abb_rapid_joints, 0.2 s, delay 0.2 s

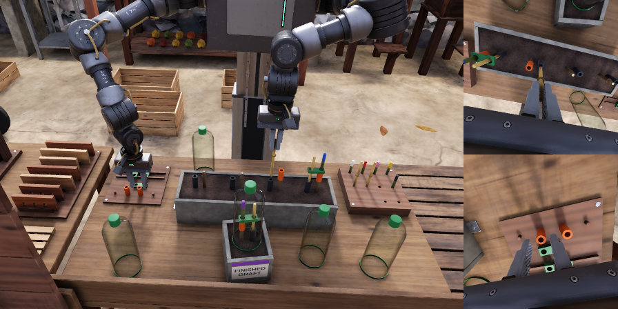R joints 77 42 -122 87 -49 -8 -48, 483 -366 843, 0 0 -100, 7 -100 0, 31. L joints 102 9 -113 100 -67 8 4, 494 79 1063, -1 0 -100, 6 -100 0, 7. Torso joints 881. Base. Camera 1316 35 1689, -77 -8 -63, -11 99 2
T_ROB_R: MoveAbsJ [77.2,41.6,-122.2,87.0,-48.7,-7.5,-48.3], vmax, fine, tool0;
T_ROB_R: g_MoveTo 31.0;
T_ROB_L: MoveAbsJ [102.0,9.4,-112.9,100.4,-67.2,8.4,3.7], vmax, fine, tool0;
T_ROB_L: g_MoveTo 6.8;
Set_torso [880.8];
Set_base [0.0,0.0,0.0];

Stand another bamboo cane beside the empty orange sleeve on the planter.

T_ROB_R: MoveAbsJ [74.5,39.1,-124.3,82.7,-45.0,-7.1,-49.2], vmax, fine, tool0;
T_ROB_L: MoveAbsJ [98.8,8.9,-114.5,98.8,-65.7,5.3,2.7], vmax, fine, tool0;
T_ROB_L: g_MoveTo 4.2;
